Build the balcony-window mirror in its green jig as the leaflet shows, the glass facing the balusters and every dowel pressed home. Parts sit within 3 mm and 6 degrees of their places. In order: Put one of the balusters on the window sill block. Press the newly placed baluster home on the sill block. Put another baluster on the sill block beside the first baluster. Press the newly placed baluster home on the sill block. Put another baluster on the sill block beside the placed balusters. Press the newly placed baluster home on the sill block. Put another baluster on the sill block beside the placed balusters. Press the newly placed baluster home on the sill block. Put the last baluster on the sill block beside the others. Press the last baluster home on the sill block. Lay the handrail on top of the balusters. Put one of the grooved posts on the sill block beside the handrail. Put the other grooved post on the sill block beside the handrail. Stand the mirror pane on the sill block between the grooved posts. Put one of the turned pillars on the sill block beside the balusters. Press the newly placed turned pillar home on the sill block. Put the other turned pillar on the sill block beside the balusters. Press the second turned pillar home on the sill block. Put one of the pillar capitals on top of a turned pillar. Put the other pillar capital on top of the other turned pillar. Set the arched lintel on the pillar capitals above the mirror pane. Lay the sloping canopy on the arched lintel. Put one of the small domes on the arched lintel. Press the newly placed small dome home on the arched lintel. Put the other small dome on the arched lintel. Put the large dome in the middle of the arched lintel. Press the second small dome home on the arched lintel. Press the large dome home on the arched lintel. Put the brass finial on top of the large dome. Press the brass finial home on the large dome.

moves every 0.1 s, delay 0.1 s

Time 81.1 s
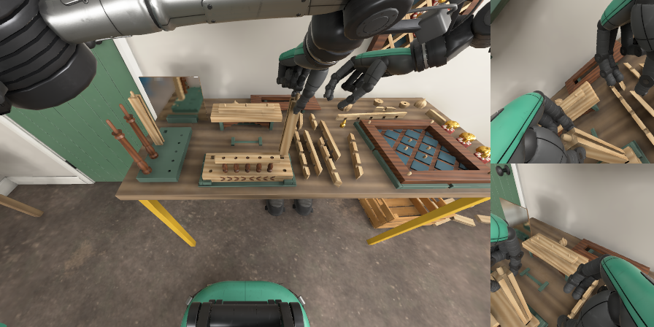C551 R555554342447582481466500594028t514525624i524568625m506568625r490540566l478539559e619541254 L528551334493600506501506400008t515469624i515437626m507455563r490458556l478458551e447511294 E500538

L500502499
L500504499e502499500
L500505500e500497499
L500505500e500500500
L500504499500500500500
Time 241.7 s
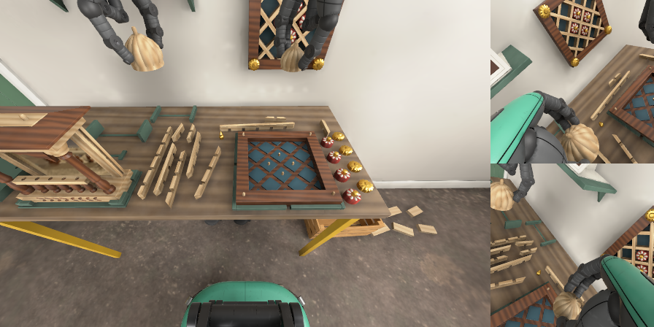C551 R519525326485599498451495587031t515523624i523569625m506570625r490543556l478542550e601529279 L458521327515599499465505407045t515485624i523425625m507424625r490457556l478458551e389533273 E500538

B492564499
B492564499
B492565499
B492565499
B492564499
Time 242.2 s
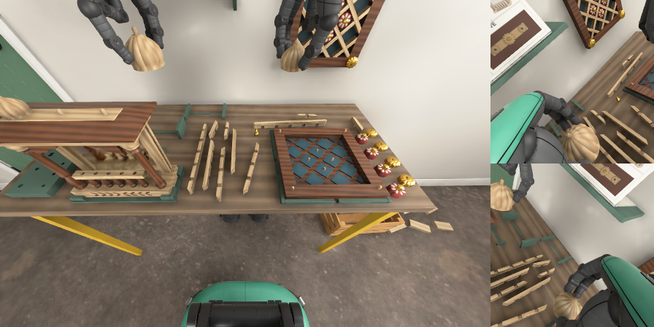C551 R519525326485599498451495587031t515523624i523569625m506570625r490543556l478542550e602529279 L458521327515599499465505407045t515485624i524425626m506425626r490457556l478458551e389533273 E500538

B492563499
Rt500516496m501492498 B493561499
B493559499
B493557500
B493555499
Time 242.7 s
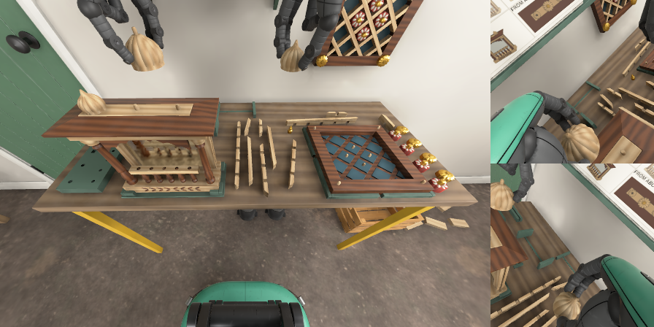C551 R519525326485599498451495587031t514523624i523569625m507570626r490543556l478542550e599529278 L458521327515599499465505407045t515485624i524425626m506425626r490457556l478458551e386533273 E500538

L500499499 B494551499
B494548499
B494544500
R501500500 B495540499
B496536500
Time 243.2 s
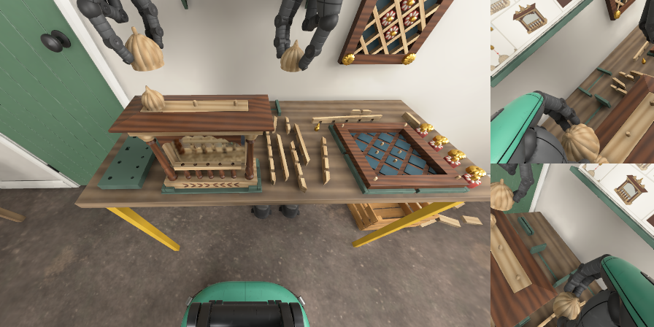C551 R519525326485599498451495587031t514523624i523569625m507570626r490543556l478542550e602529278 L458521327515599499465505407045t515485624i524425626m506425626r490457556l478458551e389533273 E500538

Rt502516496 B496532500
B497526500
B498521499
B498517499
B498512500
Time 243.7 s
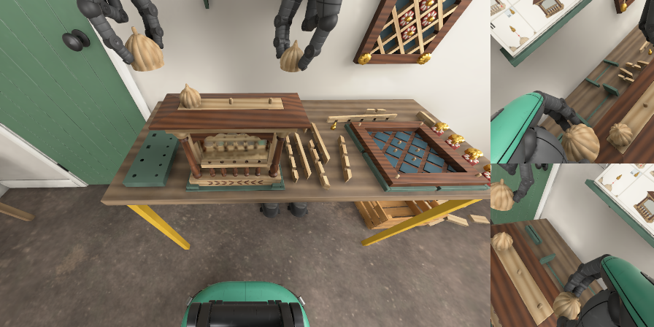C551 R519525326486599498451495587031t514523624i523569625m507570626r490543556l478542550e602529279 L458521327515599499465505407045t515485624i524425626m506425626r490457556l478458551e390533273 E500538

B499506500
hold
Rt503516496m499491497
hold
hold
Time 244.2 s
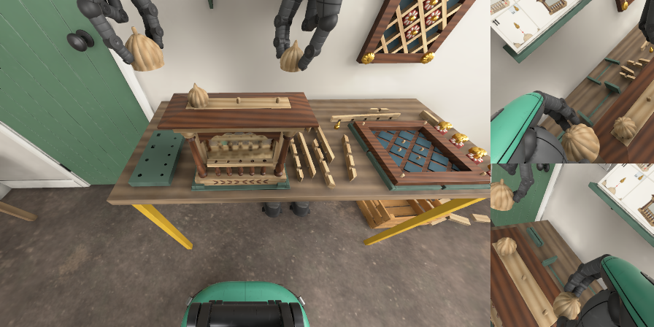C551 R519525326485599498451495587031t515523624i523569625m507570626r490543556l478542550e601529279 L458521327515599499465505407045t515485624i524425626m506425626r490457556l478458551e389533273 E500538

hold
hold
hold
Li498510498m501507498
hold
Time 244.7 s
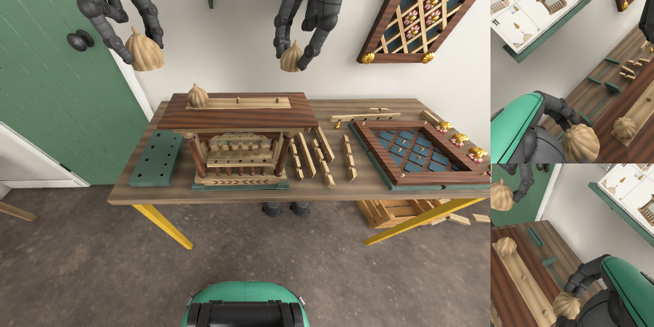C551 R519525326485599498451495587031t516523624i523569625m506570625r490543556l478542550e601529279 L458521327515599499465505407045t515485624i524425626m506425626r490457556l478458551e389533273 E500538

hold
R497508499
R494516498500499500500
R492522498
R492522498
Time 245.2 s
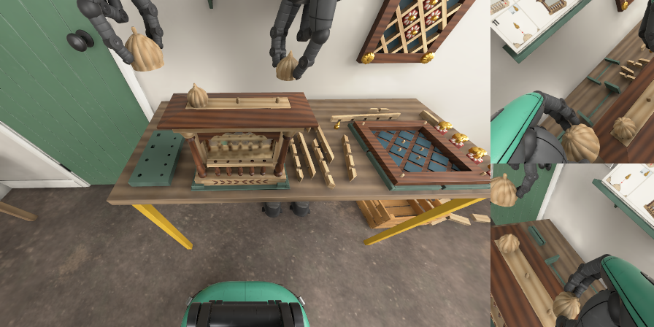C551 R517530325485599498450495587031t516523624i523569625m506570625r490543556l478542550e602531278 L458521327515599499465505407045t515485624i524425626m507425626r490457556l478458551e389533273 E500538

R494518498
R496512498500499500500t500516496i499492498
R498506499
hold
hold
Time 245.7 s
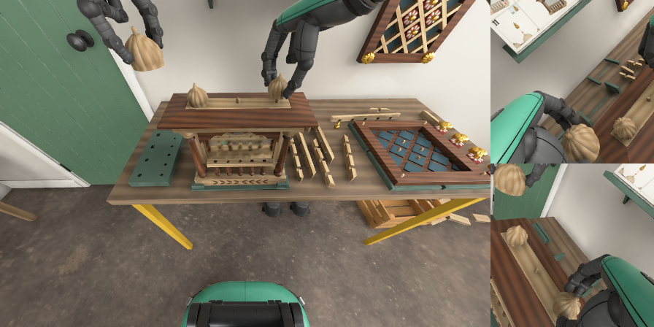C551 R515536325486599498449495586031t515523624i523569625m506570625r490543556l478542550e602534278 L458521327515599499465505407045t515485624i524425626m507425626r490457556l478458551e389533273 E500538

hold
R502500501501500501500
R503501501502500501500
R502503501
R501504500
R500505500
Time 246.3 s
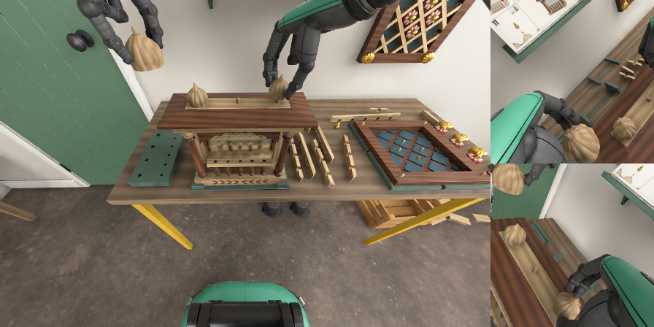C551 R516537325485599499449493586031t515523624i523569625m506570625r490543556l478542550e603535277 L458521327515599499465505407045t515485624i524425626m507425626r490457556l478458551e389533273 E500538

R500504500
R500504500
R500504500
R500503500
hold
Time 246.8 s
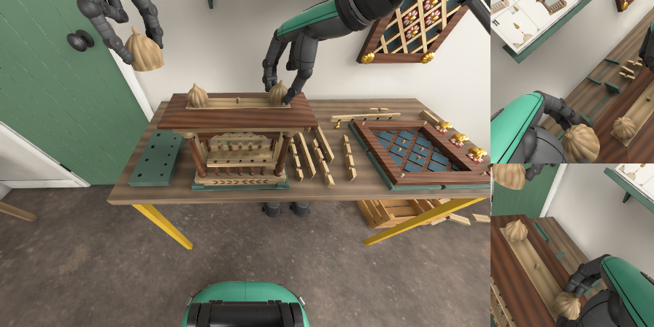C551 R516540325485599499449493586031t515523624i523569625m506570625r490543556l478542550e604536276 L458521327515599499465505407045t515485624i524425626m507425626r490457556l478458551e389533273 E500538

hold
Rt501512498i499495499m500494499
R500500500501499500500t500504500i500498500m500498500
R500500500501498500500t500499500i500501500m500501500
R500500500500498500500t500499500i500501500
Rt500499500i500502500m500502500
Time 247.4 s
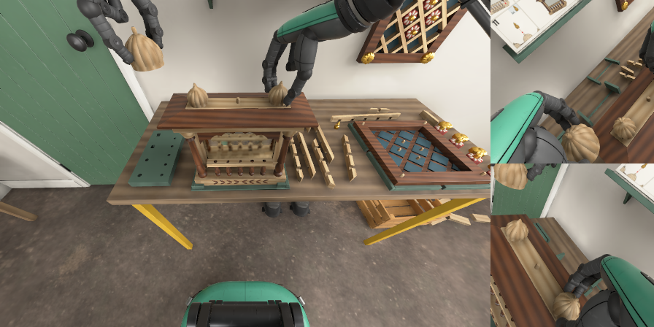C551 R516540325485599500448492585034t515521625i523570625m506571626r490543556l478542550e604536276 L458521327515599499465505407045t515485624i524425626m507425626r490457556l478458551e389533273 E500538

Rt500498500i500503500m500503500
Rt500497500i500504500m500504500
R500497499500501500500
R500495499500502500500t500504500i500498500m500497500r500497510l501497508
R500496500500502500500t500507500i500495500m500494500r500497511l501497509
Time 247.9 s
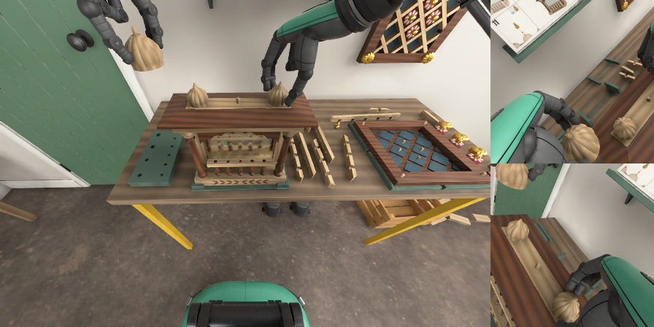C551 R516539325485599499448493585041t515518625i523574625m506575626r490543556l478542550e604536276 L458521327515599499465505407045t515485624i524425626m507425626r490457556l478458551e389533273 E500538

R500499500t500507500m500494500
Rt500506500i500495500m500494500
Rt500501499i500495500m500499499
Ri500495500
R500501500t501514497i500495499m500493498r500500499
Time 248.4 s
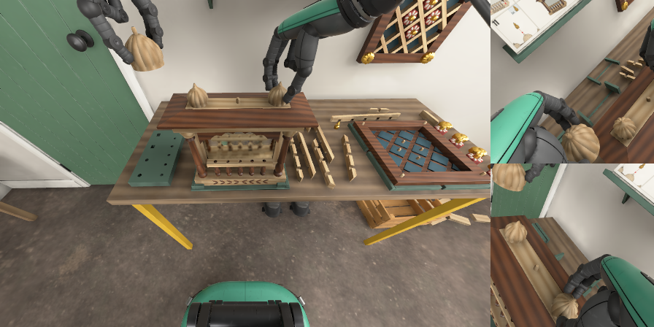C551 R516539325485599499449493586030t515523625i524568626m506569626r490540566l479539559e604536276 L458521327515599499465505407045t515485624i524425626m507425626r490457556l478458551e389533273 E500538

R500502500t503529492i499490497m499486496r500500497l500500498
R500504500t503532490i498488496m499485495l501500497
R500507500t503534487i498486495m499483493r500500497
R500509500t504536485i498484494m500482492r500500497l501501497
R500511500t504539483i497482493m500480491r500500497
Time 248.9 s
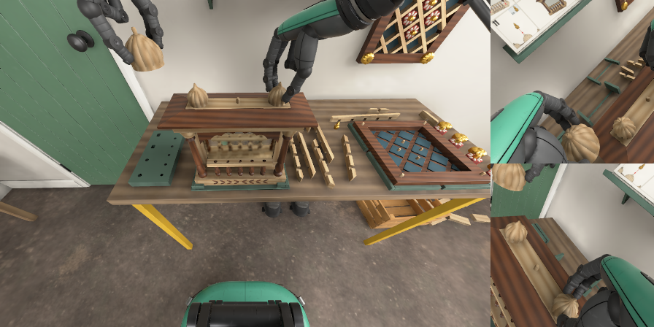C551 R516539326484599500449492586026t515526624i524566625m506568625r490540563l479539557e604536276 L458521327515599499465505407045t515485624i524425626m507425626r490457556l478458551e389534274 E500538

R500513501r500500497l500500498
R500515501i497482494r500500497l500500498
R500501502500500500500l500500498
R500500501499500499500r500501497l500501498
hold
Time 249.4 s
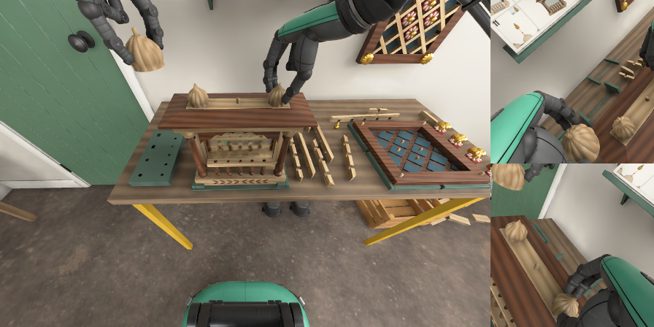C551 R516539326484599501450491586026t516527624i524566625m507569625r490540559l479540553e605536276 L458521327515599500465505407045t515485624i524425626m507425626r490457556l478458551e389534274 E500538

R500502500
Rt504539483i497484494m498480492r500501499l500501499
hold
hold
R500500501500500500500r499501499
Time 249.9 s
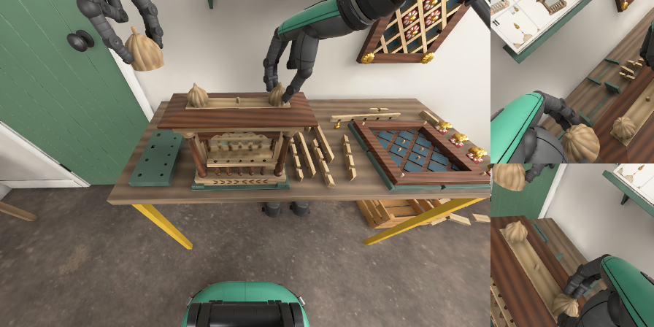C551 R516539325484599501450491586025t515527624i523565625m506568625r490542557l478541551e604536276 L458521327515599499465505407045t515485624i524425626m507425626r490457556l478458551e389533274 E500538

Rt504534487i498486496m500482493
Rt503526491i499490497m500484494r500501500
Rt501519494i499493498m500486495r500500501l500500501
Rt500514496i499495499m500489496r500500502l500500502
Rt500508498i500498499m500494498r500500501l500500501
R501505501499498500500t500502500i500499500m500499500r500500499l500500499
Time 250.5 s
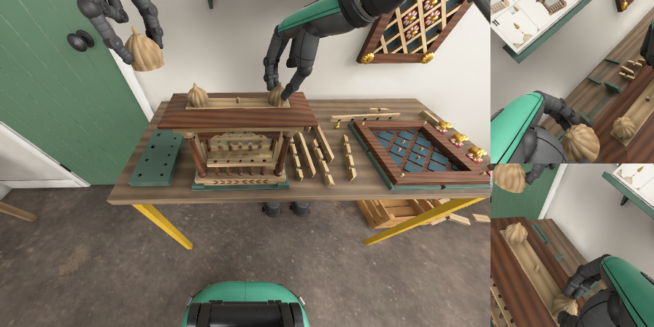C551 R516538325484599501450491586022t516529624i523564625m506568626r490542557l478541552e604536276 L458521327515599499465505407045t515485624i524425626m507425626r490457556l478458551e389533274 E500538

Rt500501500i500501500m500501500
R501505501499499499500t500500499i500502500m500502500
R500505501t500499500i500502500m500503500
Rt499498500i500502500m500503500
Rt499491500i500508500m500508499r500499502l500500501
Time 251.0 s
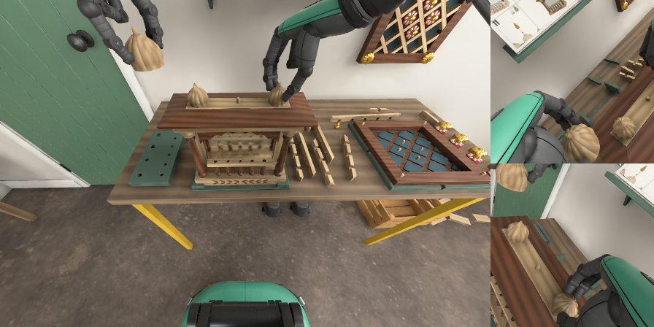C551 R516539325485599500448492585027t517527624i524567625m506570626r490542556l478541551e604536276 L458521327515599499465505407045t515485624i524425626m507425626r490457556l478458551e389534274 E500538

Rt498485500i500516500m500512499r500499504l500499503
Rt498484500i499517500m500509500l501497504
Rt499492500i500507500m501504500r500499506l501498505
Rt500499500l501500503
R502498500t500502500i500497500r500500504l501500503 L501499500
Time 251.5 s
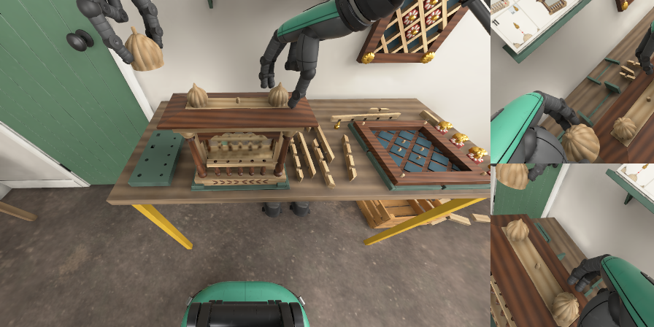C551 R516540325485599500448492585058t515510624i523584625m506582625r490541561l478539555e604536276 L458521327515599499465505407045t515485624i524425626m507425626r490457556l478458551e389533273 E500538

R509493501499502500500t500502500r500500502 L506495500500502500500
R519487501498505500500r500500502l500500502 L514491499501503500500
R530480502496508499500 L528497498501506501500
R536476502496509498500l500500501 L540507497502510501500
R535476502496509498500 L546513497502512501500
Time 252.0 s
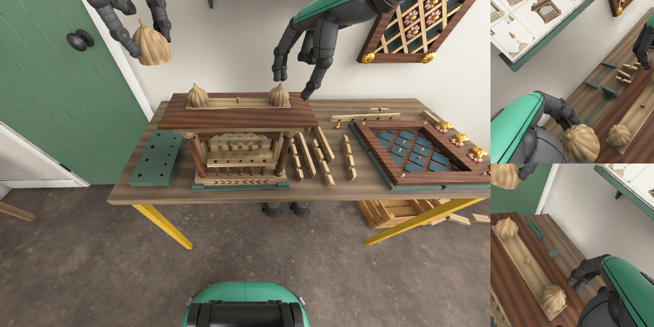C551 R523535326485599498454495588055t515512624i524581625m507582625r490540566l479539559e607534274 L464519327514599499460505408045t515485624i524425626m507425626r490457556l478458551e393532277 E500538

R529480502497508498500 L546515497502512501500
R521485502497505499500 L545514497503511501500
R514490501498503499500 L543514496503511501500
R507495500 L537513497502509500500
L528513498501507500500
